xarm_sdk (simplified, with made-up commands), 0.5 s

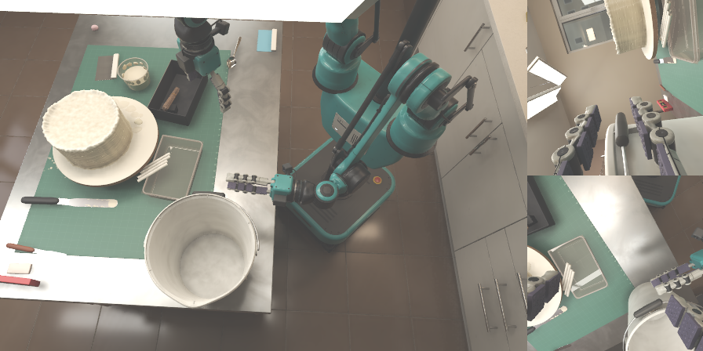R 569 -181 446, 0 0 -100, 0 100 0, 116. L 627 -42 235, 64 -77 1, 5 2 -100, 38. Camera 834 316 1140, -28 -32 -91, -74 67 0
right.set_servo_cartesian([569.3, -181.0, 446.1, -180.0, -0.1, -180.0])
right.set_gripper_position(850)
left.set_servo_cartesian([627.4, -41.7, 235.3, -89.2, 3.0, -140.3])
left.set_gripper_position(278)

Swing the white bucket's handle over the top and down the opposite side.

right.set_servo_cartesian([569.6, -181.0, 445.9, -180.0, 0.0, -180.0])
left.set_servo_cartesian([669.9, -33.7, 239.7, -89.0, 2.9, -140.1])
left.set_gripper_position(248)
